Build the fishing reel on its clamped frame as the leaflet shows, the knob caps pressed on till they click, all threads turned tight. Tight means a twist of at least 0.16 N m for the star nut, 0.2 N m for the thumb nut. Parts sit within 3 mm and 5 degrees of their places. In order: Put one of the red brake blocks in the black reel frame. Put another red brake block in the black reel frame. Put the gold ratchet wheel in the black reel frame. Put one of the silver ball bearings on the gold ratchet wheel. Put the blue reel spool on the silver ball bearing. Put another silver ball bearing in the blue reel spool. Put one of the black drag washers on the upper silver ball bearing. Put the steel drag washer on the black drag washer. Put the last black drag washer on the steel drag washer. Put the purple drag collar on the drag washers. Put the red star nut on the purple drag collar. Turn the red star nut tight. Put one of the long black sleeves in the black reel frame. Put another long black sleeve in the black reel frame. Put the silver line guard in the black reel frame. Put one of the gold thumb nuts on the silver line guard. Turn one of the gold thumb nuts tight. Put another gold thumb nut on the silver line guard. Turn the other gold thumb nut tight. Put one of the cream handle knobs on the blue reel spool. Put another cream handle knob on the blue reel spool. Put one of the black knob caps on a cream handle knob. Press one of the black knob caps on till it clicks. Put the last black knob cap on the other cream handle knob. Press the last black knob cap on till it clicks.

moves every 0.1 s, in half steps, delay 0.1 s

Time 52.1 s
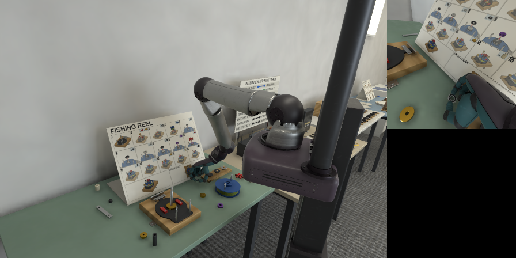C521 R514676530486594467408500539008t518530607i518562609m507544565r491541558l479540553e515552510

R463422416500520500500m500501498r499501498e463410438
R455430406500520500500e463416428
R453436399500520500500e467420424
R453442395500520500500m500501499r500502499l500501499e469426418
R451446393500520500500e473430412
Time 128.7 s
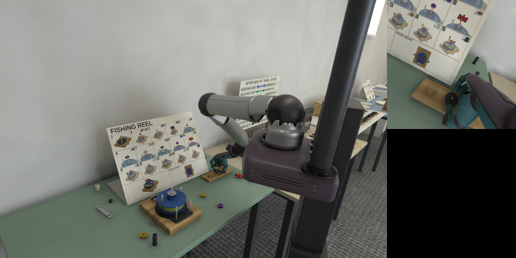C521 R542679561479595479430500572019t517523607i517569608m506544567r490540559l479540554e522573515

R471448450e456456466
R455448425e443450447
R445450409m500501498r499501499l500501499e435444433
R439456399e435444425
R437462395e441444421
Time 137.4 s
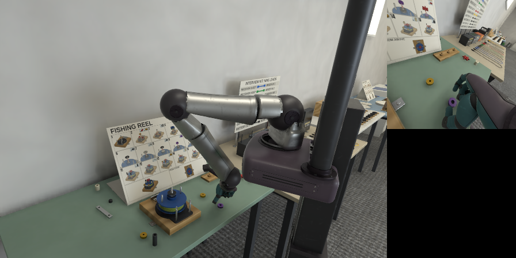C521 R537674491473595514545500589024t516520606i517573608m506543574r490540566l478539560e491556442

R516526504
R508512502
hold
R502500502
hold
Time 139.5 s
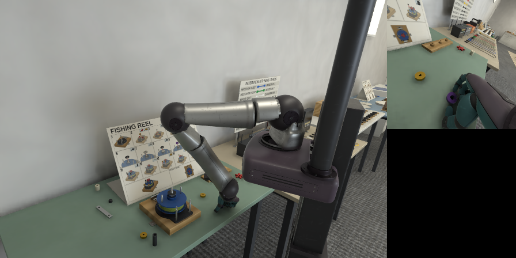C521 R541685491475596516555500584020t517522607i517571608m506543574r490540566l478539560e491566446

Rt500502500i500495500
Rt500502500i500495500
Rt500502500i501495500
Rt500499500i500499500
R502500500t500501499i500498499m500500499l500500499
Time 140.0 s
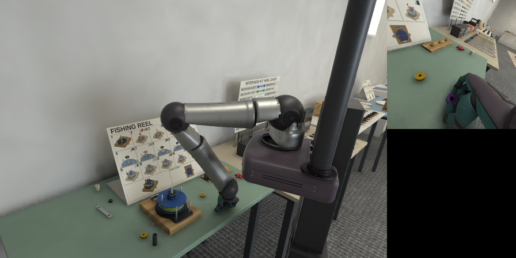C521 R541685492475596516555500583014t517525607i518565608m506543574r490540566l478539560e491566446

Rt500504498i501496497m500500497r500500497l501500497
Rt500506498i501495497
Rm500500497r500500497l501500497
Rt500505498i501493498m500500497r500500497l501500497
Rm500500497
R502496500500498500500m500500497r500500497l500500498
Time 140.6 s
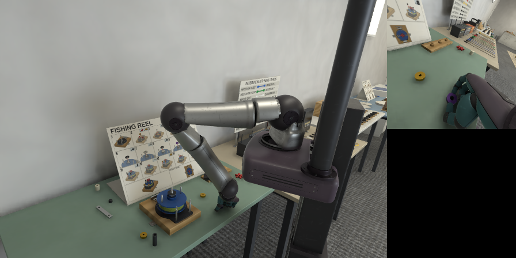C521 R541685491475596516555500583012t517527606i518565608m506543570r490540562l479539556e491566446

R500480500
R496462500500494500500m500500497r500501497l500500498
R484440496500490500500
R470428492500486500500m500500497l500501498
R448422485500482500500
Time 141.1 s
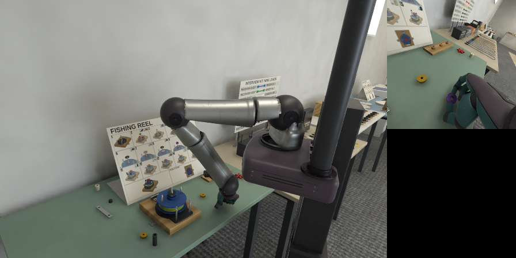C521 R540680491475596515553500585012t517528606i517565608m506543565r490540558l479539553e491561445

R432422479500480500500m500501498r499501499l500501499e519392440
R416426475500478502500
R410432473500478502500
R406440473500480500500m500501500r500502499l500501499
R404444471500480500500
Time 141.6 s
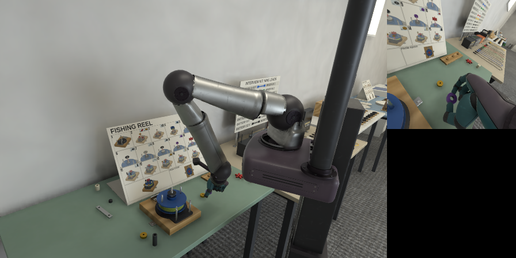C521 R524663486473596511539500592012t517528606i517565608m506544563r490541557l478541552e495537433

R400446469500478500500
R402448469500478502500
R404454471500478502500
R410460473500480502500
R418468477500482500500
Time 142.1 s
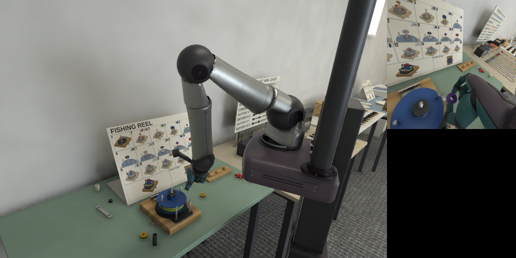C521 R500650479471596507522500598013t517528606i517565608m506545563r490543556l478542551e506518419

R430478479500486500500
R452496485500490500500
R472512492
R490516496500496502500
hold
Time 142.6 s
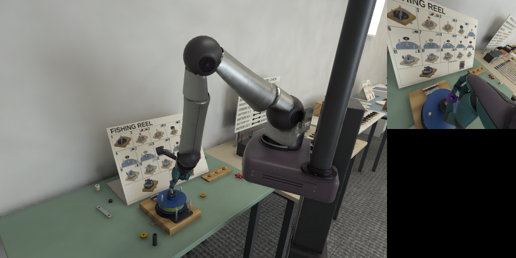C521 R487649475471596504514500599013t517528606i517565608m506545563r490543556l478542551e507517419

hold
R504498502500500500500
hold
hold
hold
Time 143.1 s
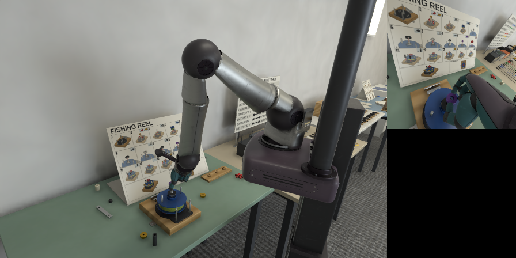C521 R487649475470595504513500599013t517528606i517565608m506545563r490543556l478542551e507518418

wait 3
R502500502
R502502502
R502506502
R504510500
R504512500
R502512500
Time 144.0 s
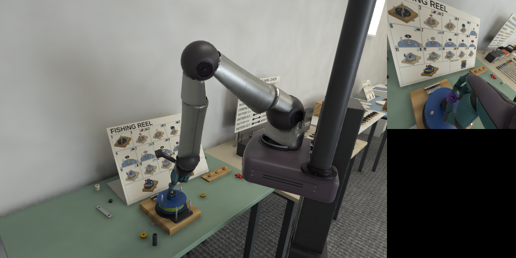C521 R487651475471595504513500599013t517528606i517565608m506545563r490543556l478542551e506519418

R502512502e496516492
R502512502
R504512502
R504512500
R504514500
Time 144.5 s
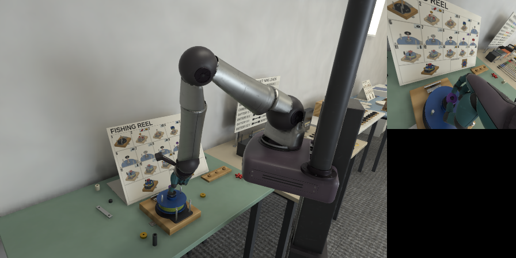C521 R487654475470595504513500599013t517528606i517565608m506545563r490543556l478542551e505523417

R502514502
R502514502
R502512502
R504512500
R504512500
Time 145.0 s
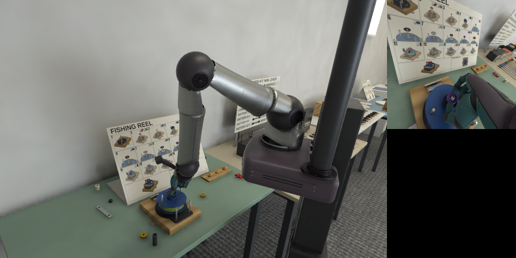C521 R487657475470595504513500599013t517528606i517565608m506545563r490543556l478542551e504525417

hold
hold
hold
Rt500503499i501494497
Rt500501500i500498500
Rt500499500i500501500
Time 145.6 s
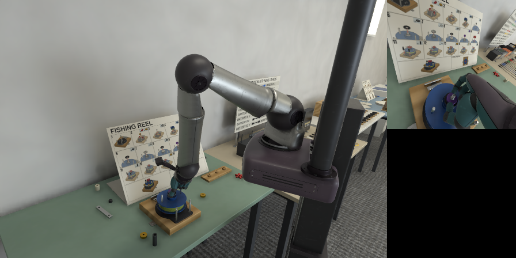C521 R487658475470595504513500599013t517528606i517565608m506545563r490543556l478542551e503527417

Rt500496501i500503500
R502500502t499494500i499506500m500500501
Rt499493501i499507500m500499505r500499502l500499501
Rt499494500i499506499m500498507r500498506l501498505
Rt500499499i500502499m500499507r500499505
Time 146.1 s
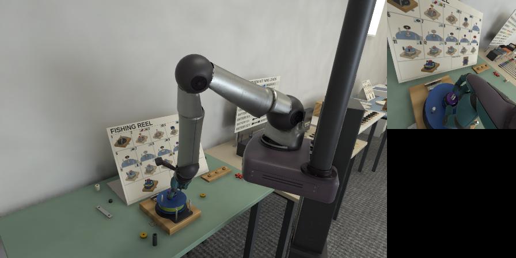C521 R487658475470595504513500599023t516521607i516572608m506544566r490542557l478541551e503527417

Rt500502499i500499500m500500506r500497504l501498504
Rr500498504l500499504
R504500502l500500504
Rm500500501
Rr500501501
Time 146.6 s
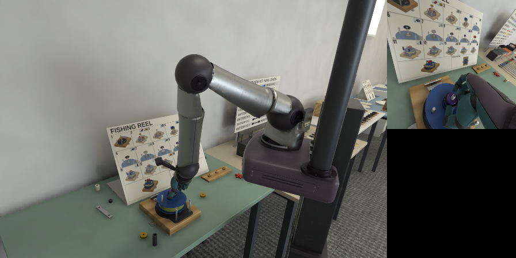C521 R487658475470595504513500599022t516522606i517572608m506544573r490539564l478539559e503527417

Rr500501501
Rr500501501
hold
R504486502
R504464502
R504446502
R502440500
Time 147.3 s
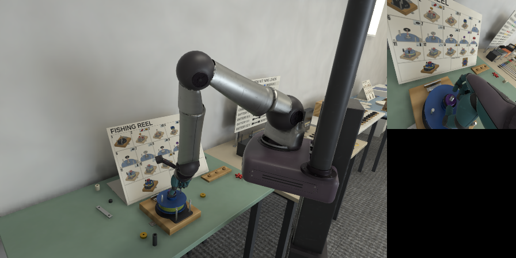C521 R487655475470595504513500599021t516522606i517572608m506544574r490540566l478539560e504525417

R502452500
R502472500
hold
hold
hold
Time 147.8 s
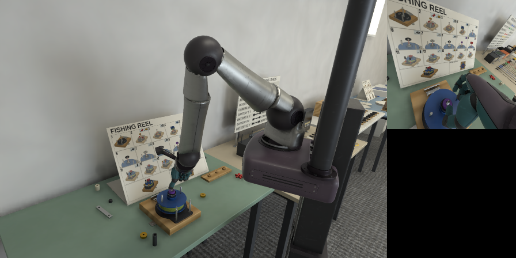C521 R487647475471595504513500599021t516522606i517572608m506544574r490540566l478539560e508516418

hold
Rt501498504i499503505
Rt501490513i498513514
Rt501478517i498525516
Rt500471511i500527508
Rt500477503
Rt498488499i501507499
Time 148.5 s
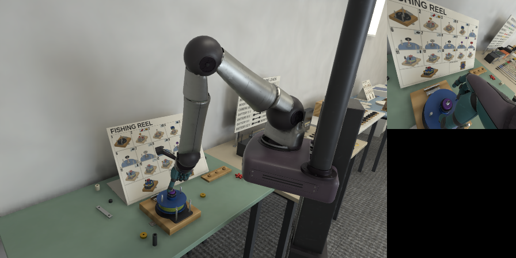C521 R487647475470595504513500599057t517500624i514599625m506544574r490540566l478539560e508516418

hold
hold
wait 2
R518490516500502498500t500510502i500494502
R534482532500506496500t500517502i500488502e504486508
R555484555500508494500i500485501e496492520
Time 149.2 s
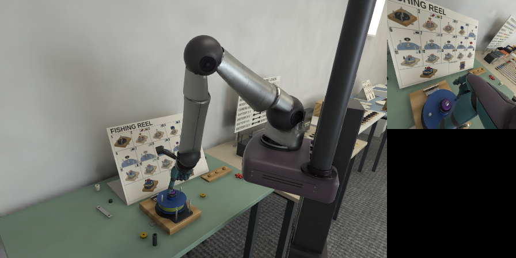C521 R489646477472596504514500599059t516497625i515599626m506544574r490540566l478539560e509515419

R571496569498508494500t500510500i500489500
R583510581498510494500t500508499i500490499
R589518585498510492500t500510499i500488500
R591522587498510492500t500501500i500498500
R591524585498510492500t500506500i500494500m500500499r500500499l501500499
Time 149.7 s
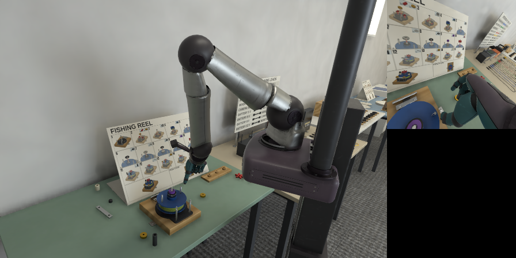C521 R507648494477597505521500598036t516512624i515581625m506544574r490540566l478539560e502517436

R591526585498510492500t500503500i500496500m500500501r500500501l501500500
R591526585498510492500t499503500m500500501r500500501
R589526585498510492500
R589526585498510492500t500505499i500494499m500500499r500500499l500500499
R589526585498510492500t500501500i500498500m500500499r500500499l499500500
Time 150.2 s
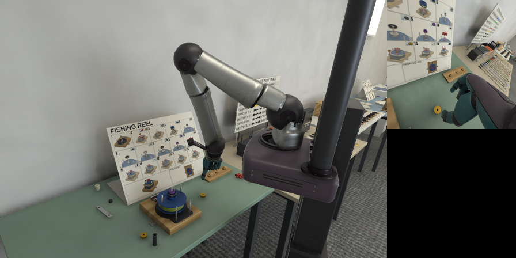C521 R526654513484599505529500596029t515516624i515576625m506544574r490540566l479539559e499524466

R589526587498510492500t500501500i500502500m499500500r499500500l500499500
R591526587498510492500m500500501r500500501l500500501
R589526585496510492500i500502500
R591526585496510492500
R589524585498510492500
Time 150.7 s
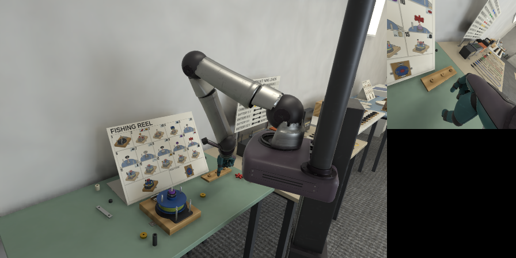C521 R546660532490599503536500593029t515516624i515577625m506544575r490540566l478539560e507531492

R589526585498510492500
R587526583498510492500
R585530581496510492500
R581530575496510492500e543538560
R569532565498510492500e539544550
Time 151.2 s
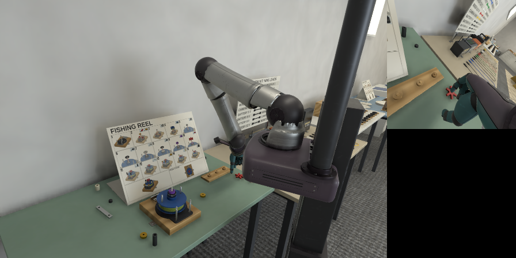C521 R565667550497600501543501590029t515516624i515577625m506544575r490540566l478539560e519538511

R557532553498508494500e530542538
R538534534e518540526
R524534520500502498500e508540516
R510522508500502498500e504528508
R504510502
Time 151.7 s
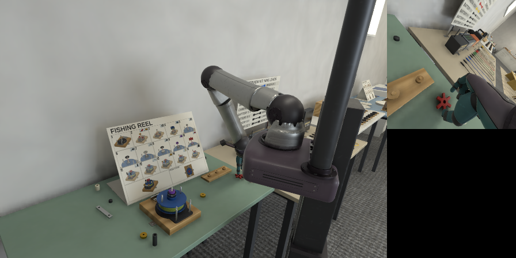C521 R574674558500600500546500589029t515516624i515577625m506544575r490540566l478539560e523546517

hold
hold
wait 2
R500500496
R500500494
hold
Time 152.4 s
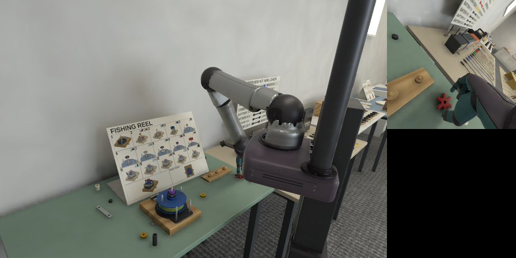C521 R574675558500600500547500588029t515516624i515577625m506544575r490540566l478539560e523547517

hold
hold
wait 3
R500512498502498500500
R500526498
R500534496
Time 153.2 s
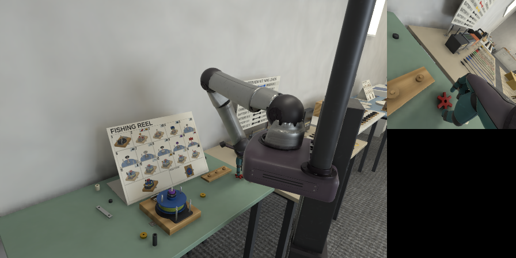C521 R574677558500600500546500589029t515516624i515577625m506544575r490540566l478539560e523549517

R502530498
R502518498
R502508498
hold
hold
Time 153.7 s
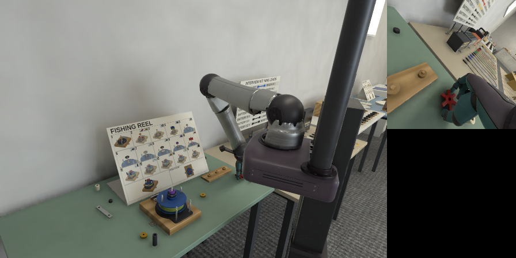C521 R574681558500600500546500589029t515516624i515577625m506544575r490540566l478539560e522553517

hold
Rt500505500i500496500
hold
Rt500505500i500496500
Rt500504500i500496500
Rt500504500i500496500
Rt500504500i500496500
